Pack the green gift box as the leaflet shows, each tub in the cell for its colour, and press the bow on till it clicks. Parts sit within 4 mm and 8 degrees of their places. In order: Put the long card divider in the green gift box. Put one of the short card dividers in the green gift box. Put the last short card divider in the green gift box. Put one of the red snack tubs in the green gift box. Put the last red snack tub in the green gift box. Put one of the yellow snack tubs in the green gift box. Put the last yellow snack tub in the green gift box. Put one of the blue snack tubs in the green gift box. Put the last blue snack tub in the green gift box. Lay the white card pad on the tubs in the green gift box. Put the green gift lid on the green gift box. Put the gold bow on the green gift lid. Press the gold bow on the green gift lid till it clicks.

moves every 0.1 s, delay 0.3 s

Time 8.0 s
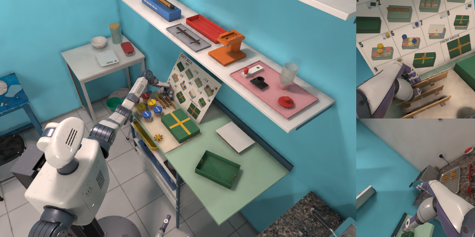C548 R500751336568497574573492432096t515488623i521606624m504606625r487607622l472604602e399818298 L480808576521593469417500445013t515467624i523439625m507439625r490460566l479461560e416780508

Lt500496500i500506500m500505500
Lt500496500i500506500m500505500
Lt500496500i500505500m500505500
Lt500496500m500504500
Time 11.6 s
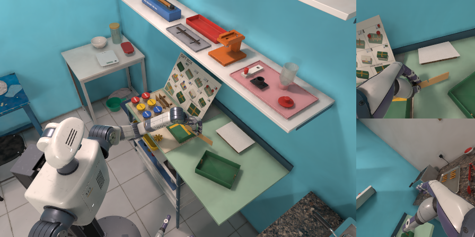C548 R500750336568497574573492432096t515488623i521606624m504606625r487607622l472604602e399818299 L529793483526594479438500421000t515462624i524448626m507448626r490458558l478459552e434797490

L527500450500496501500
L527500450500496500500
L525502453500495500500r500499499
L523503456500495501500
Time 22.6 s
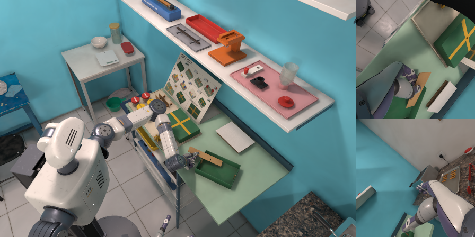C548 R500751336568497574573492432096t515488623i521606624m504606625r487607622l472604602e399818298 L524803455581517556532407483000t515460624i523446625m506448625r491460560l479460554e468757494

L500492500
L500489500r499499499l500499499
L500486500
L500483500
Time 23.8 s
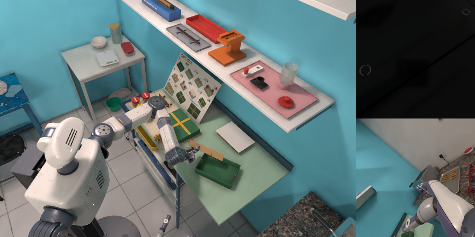C548 R500751336568497574573492432096t515488623i521606624m504606625r487607622l472604602e399818298 L524788455581517556532407483000t515461624i523446625m506448625r490457556l478458551e468752496

L502501499495500502500
L505501498489499504500
L507500497485499505500
L508500496483499506500
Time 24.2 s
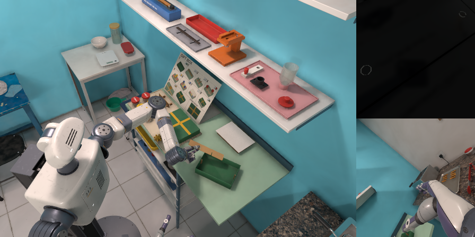C548 R500751336568497574573492432096t515488623i521606624m504606625r487607622l472604602e399818298 L524788455581518556532407483000t515461624i523446625m506448625r490457556l478458551e468752496

L508500496482498506500
L509500497482498506500
L509501497481499506500e492493507
L508501497481499506500e492493507
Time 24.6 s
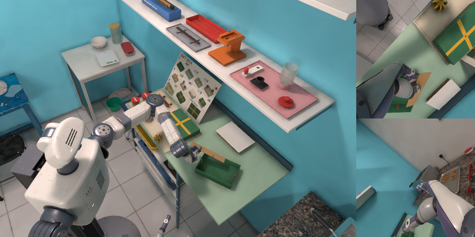C548 R500751336568497574573492432096t515488623i521606624m504606625r487607622l472604602e399818298 L527789453578536552540408505000t515461624i523446625m506448625r490457556l478458551e466750498

L508500497481498506500
L509501497481498506500
L509501498482499507500
L509501498482499507500
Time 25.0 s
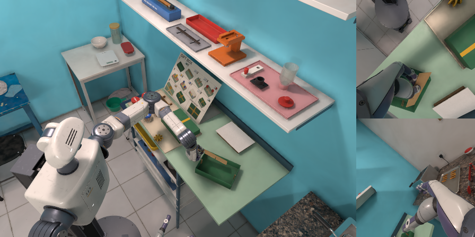C548 R500751336568497574573492432096t515488623i521606624m504606625r487607622l472604602e399818298 L530790452572556541547417530000t515461624i523446625m506448625r490457556l478458551e463748501

L509502497482499506500
L509502498481499506500
L509502498481498506500
L509502498482498506500t499493498m500504499
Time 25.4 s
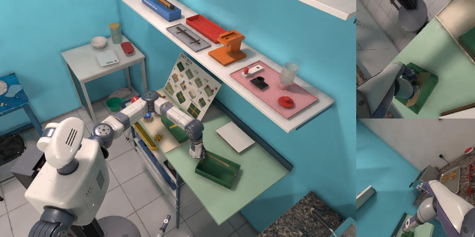C548 R500751336568497574573492432096t515488623i521606624m504606625r487607622l472604602e399818298 L534791450565572525554434552000t515461624i523446625m506448625r490457556l478458551e461748503

L508502498482499506500
L508502498482499506500
L509503498482498506500
L509503498482498506500
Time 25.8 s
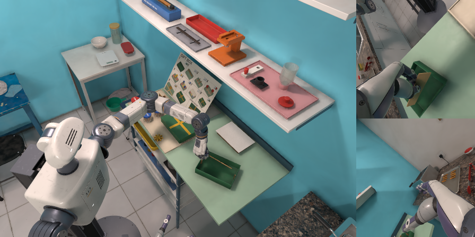C548 R500751336568497574573492432096t515488623i521606624m504606625r487607622l472604602e399818298 L537792448557582505558456569000t514461624i523446625m506447625r490457556l478458551e460749503

L508503498482498506500
L508503498483499505500
L506502498487499504500
L504502499491499503500e504502497
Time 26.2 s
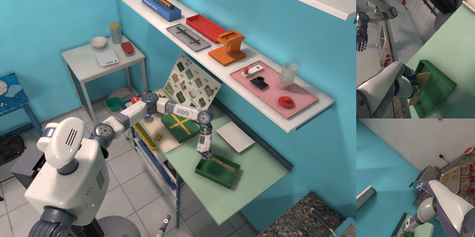C548 R500751336568497574573492432096t515488623i521606624m504606625r487607622l472604602e399818298 L540793446549586484559481579000t514461624i523446625m506447626r490457556l478458551e460751502

L502501499
hold
L500500500500500500500
hold
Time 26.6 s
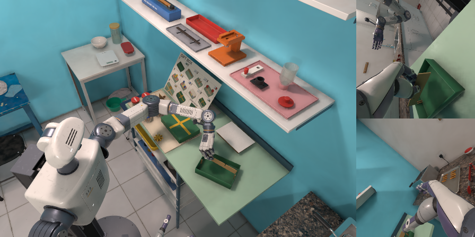C548 R500750336568497574573492432096t515488623i521606624m504606625r487607622l472604602e399818298 L543794445544584470558499581000t514461624i523446625m506447626r490457556l478458551e461754501

L500500500
hold
hold
L499500499498499499500
L497501498496499498500
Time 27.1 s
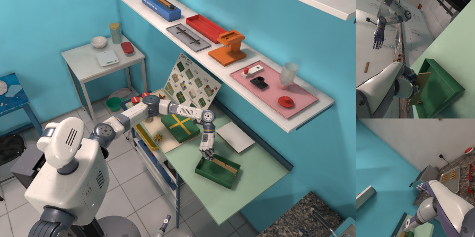C548 R500751336568497574573492432096t515488623i521606624m504606625r487607622l472604602e399818298 L543794445544584469558499581000t514461624i523446625m506447626r490457556l478458551e462754501

L497501498496499498500
L497501498496499498500
hold
hold
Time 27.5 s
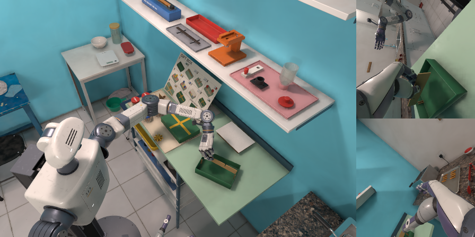C548 R500751336568497574573492432096t515488623i521606624m504606625r487607622l472604602e399818298 L542794444546582467557501582000t514461624i523446625m506447626r490457556l478458551e460754502

hold
L501504500
L501507500
L501508500500499499500
L501506500
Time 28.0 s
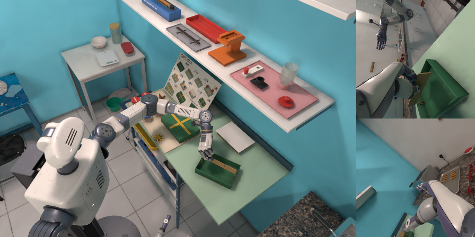C548 R500751336568497574573492432096t515488623i521606624m504606625r487607622l472604602e399818298 L541794444547581465557502582000t514461624i523446625m506447626r490457556l478458551e459755503

L501504499500500500500
L502503498t500492497i500502499m500505497
L502503499499500499500
L500504500498500497500
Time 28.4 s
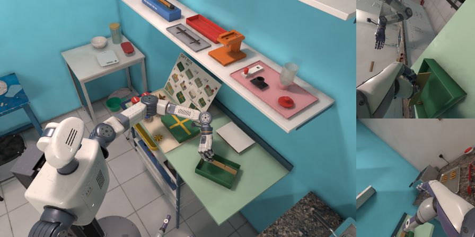C548 R500751336568497574573492432096t515488623i521606624m504606625r487607622l472604602e399818298 L542797444548580465556502583000t514461624i523446625m506447626r490457556l478458551e458755503

L498505501498500496500
L498506502498500497500
L499507501498500498500
L499508500499500498500
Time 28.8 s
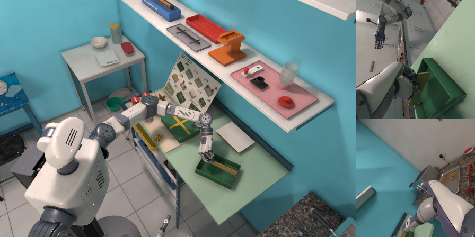C548 R500751336568497574573492432096t515488623i521606624m504606625r487607622l472604602e399818298 L543799443550579464556502583000t514460624i524446625m507447625r490457556l478458551e458756502

L499510500
L499511500
L500513500
L500513500
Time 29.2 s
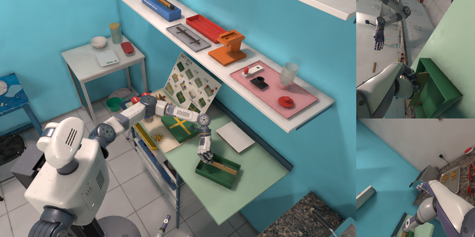C548 R500751336568497574573492432096t515488623i521606624m504606625r487607622l472604602e399818298 L542802444553576462556502583000t514460624i524446625m507448625r490457556l478458551e456757503

L500512500
L500509500
L500505500
hold
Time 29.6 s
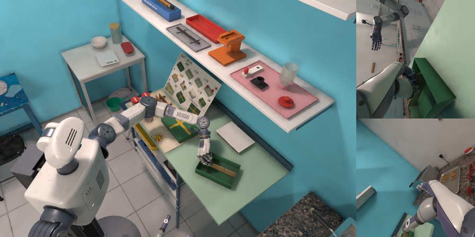C548 R500751336568497574573492432096t515488623i521606624m504606625r487607622l472604602e399818298 L542807444553576462556502583000t514460624i524446625m507447625r490457556l478458551e456759503

hold
Lt500496499i500501500m499503499
Lt500499500i500499500m500501500
Lt500502500i500498500m500498500
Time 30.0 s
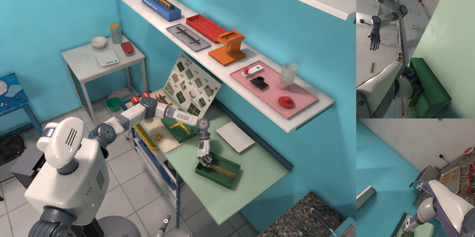C548 R500750336568497574573492432096t515488623i521606624m504606625r487607622l472604602e399818298 L542809444553576462556502583000t514460624i524446625m507448625r490457556l478458551e456760503

Lt500504500i500496500m500496500
Lt500505500i500495500m500495500
Lt500503500i500497500m500494500r500501501l500501501
Li500498500r500501502
Lt501501500r500502506l500502505
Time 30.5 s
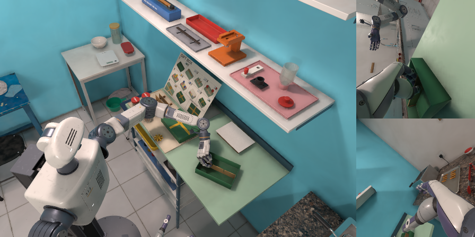C548 R500751336568497574573492432096t515488623i521606624m504606625r487607622l472604602e399818298 L542809444553576462556502583004t514463624i524444625m507445625r490457556l478458551e456760503

L500493501r500501504l500501504
L499479502500499501500l501502503
L495471510499496503500r500500502l501501503
L487472523498490505500
